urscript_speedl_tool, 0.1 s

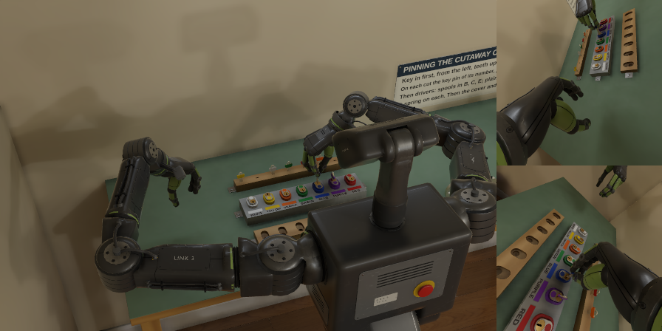R 156 1106 1347, -3 100 1, -96 -3 -28, 0, tips 14 40 124, 27 50 125, 5 53 125, -10 43 57, -22 42 51. L -204 1045 1187, 0 100 -1, -61 -1 -79, 50, tips 15 -15 125, 24 -79 125, 6 -80 126, -10 -40 66, -21 -39 59. Base. Camera 1998, -2 63 78, 100 4 0

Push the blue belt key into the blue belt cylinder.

speedl(in_tool([0.005, 0.004, 0.032, 0.00, 0.00, 0.00]), a=5) # right
rq_move(255) # right
set_thumb([0.000, 0.000, 0.000]) # right
set_index([-0.001, 0.019, 0.014]) # right
set_middle([-0.003, -0.009, 0.000]) # right
set_ring([0.001, -0.001, -0.012]) # right
set_little([0.000, 0.000, 0.000]) # right
speedl(in_tool([0.003, 0.002, -0.002, 0.00, 0.00, 0.00]), a=5) # left
rq_move(124) # left
set_thumb([0.000, 0.000, 0.000]) # left
set_index([0.000, 0.000, 0.000]) # left
set_middle([0.000, 0.000, 0.000]) # left
set_ring([0.000, 0.000, 0.000]) # left
set_little([0.000, 0.000, 0.000]) # left
set_base([0.000, 0.000, 0.00])
